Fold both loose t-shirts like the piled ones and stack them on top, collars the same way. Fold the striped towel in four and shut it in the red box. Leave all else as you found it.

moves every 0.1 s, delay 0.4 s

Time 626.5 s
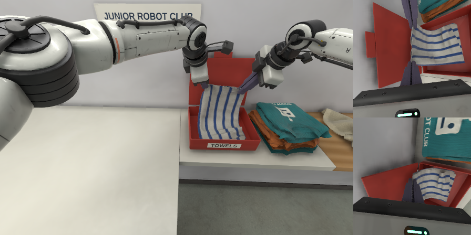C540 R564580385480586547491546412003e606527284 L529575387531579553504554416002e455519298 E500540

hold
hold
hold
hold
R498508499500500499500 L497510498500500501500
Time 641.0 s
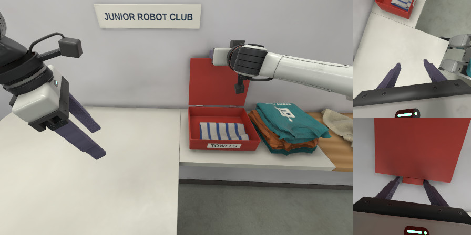C540 R545549405504524597400500505085e599533291 L451573313522597513546501411080e376508259 E500540

hold
R500500501500500500494
hold
R501500501500500500494
hold
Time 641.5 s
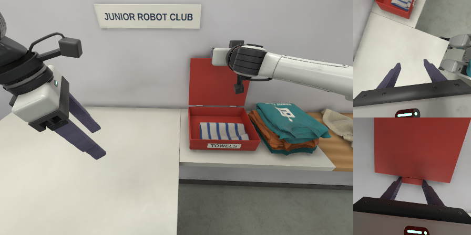C540 R544549405505524597400500505070e598533291 L451573313522597513546501411080e376508259 E500540

hold
R500500496499500500500
R500499491498500500500
R500498486497500500500
R500498484497501500500
R500498481497501500500
R499499479496501500500e505490495
R499500476495502500500
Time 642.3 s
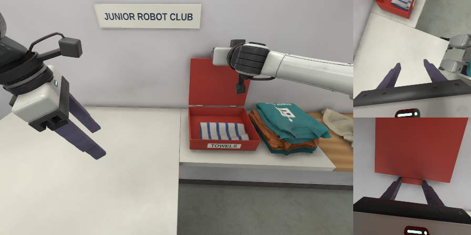C540 R544549402504526597400500504070e599532290 L451573313522597513546501411080e376508259 E500540

R499500476495502500500
R499500485
hold
hold
R498501487497499500500
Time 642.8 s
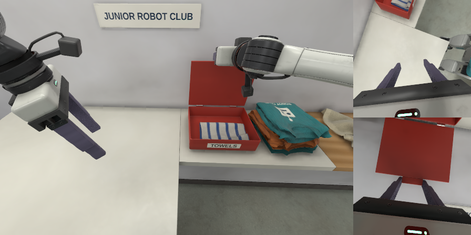C540 R544548391505532595400500505070e604529287 L451573313522597513546501411080e376508259 E500540

R498504474495499500500
R498507467494500500500
R498509467494501500500
R498511467493500500500e507495493
R498513467493500500500e507494493
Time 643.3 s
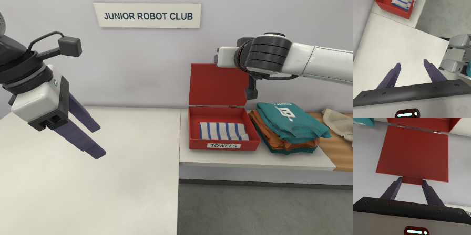C540 R543549384504536593400500504070e605528285 L451573313522597513546501411080e376508259 E500540

R498516469493500500500
R498518470493499500500
R498520471493499500500
R498522472493500500500
R498524474493500500500
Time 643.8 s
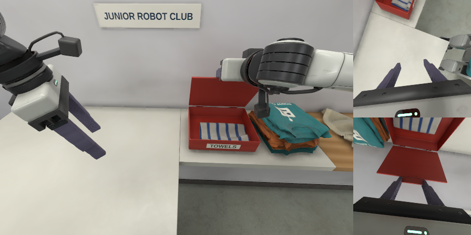C540 R543555367505546589400500506070e610526281 L451573313522597513546501411080e376508259 E500540

R499525476493499500500
R499528478493499500500e503505498
R499529480493500501500e502505499
R499530482493500500500
R499531484493500500500
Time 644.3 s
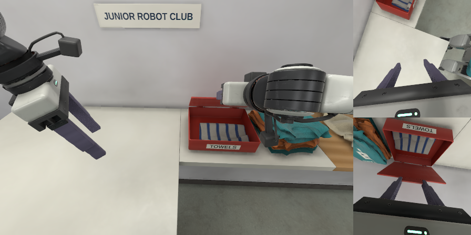C540 R542567352505556583400500505070e612529280 L451573313522597513546501411080e376508259 E500540

R499531487493500500500
R500530490494500500500
R500528492494499500500
R500524494495499500500e500507500
R500515497497500500500e499502501
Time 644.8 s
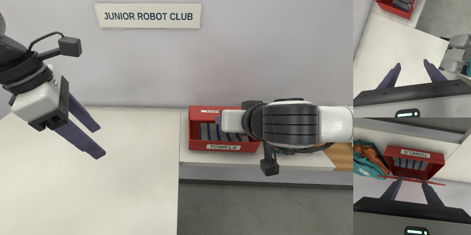C540 R541585341504566575400500505070e613535280 L451573313522597513546501411080e376508259 E500540

hold
hold
hold
hold
hold
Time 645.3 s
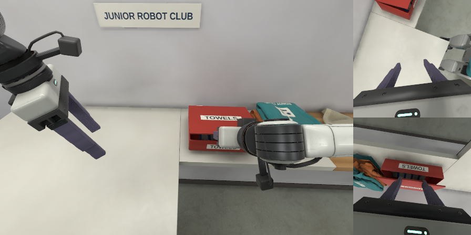C540 R541595338504571571400500505070e613538280 L451573313522597513546501411080e376508259 E500540

R500499500
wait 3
R500507499498500500500
R500514498497500500500
R500517498497500500500
R500515499497500500500
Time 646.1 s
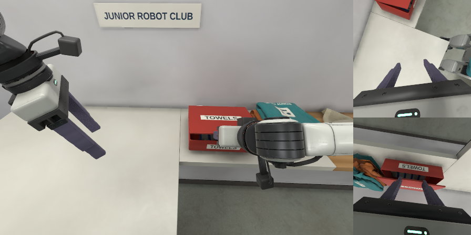C540 R541595338504571570400500505070e613538280 L451573313522597513546501411080e376507259 E500540

R500511500497500500500
R500510500497500500500
hold
hold
hold
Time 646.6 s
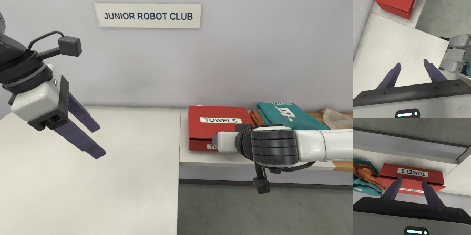C540 R541601338503573569400500505070e612541281 L451573313522597513546501411080e376508259 E500540

hold
R500502500498500500530
hold
R500501500
hold
R500500500
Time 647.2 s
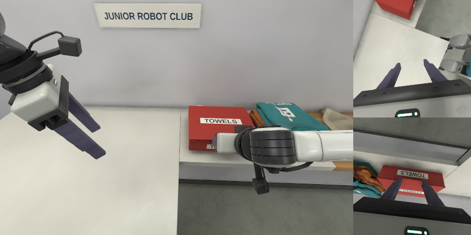C540 R541602338503574568400500505070e612541281 L451573313522597513546501411080e376508259 E500540

R501499500
R500499500500500500500
hold
hold
R499493493
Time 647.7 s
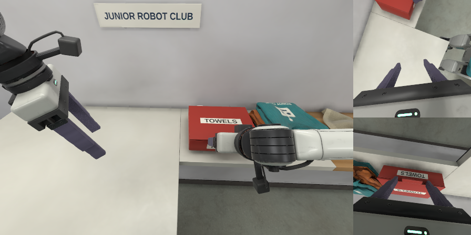C540 R541602337503575566400500505100e612541281 L451573313522597513546501411080e376508259 E500540

R499486486
R499483483
R500483484e502488498
R503482485498500500500
R505480486495500500500
R506478486494500500500 L500500500
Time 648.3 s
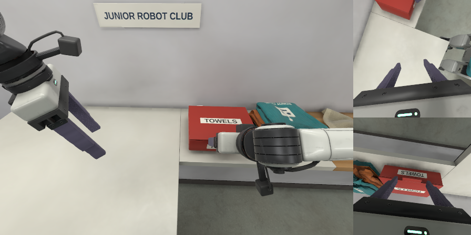C540 R541598333503575567400500505100e613539280 L451573313522597513546501411080e376507259 E500540

R506478486494500500500
R506478486494500500500
R507478486494500500500
R507479486494500500500
R506480487495500500500
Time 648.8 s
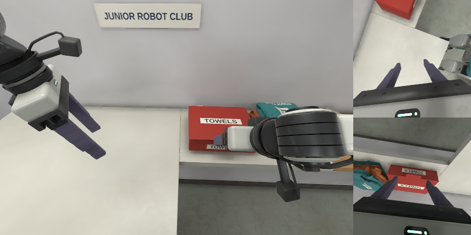C540 R543588326503578562400500505100e615533277 L451573313522597513546501411080e376508259 E500540

R503488493497500500500
R501496498
hold
hold
hold
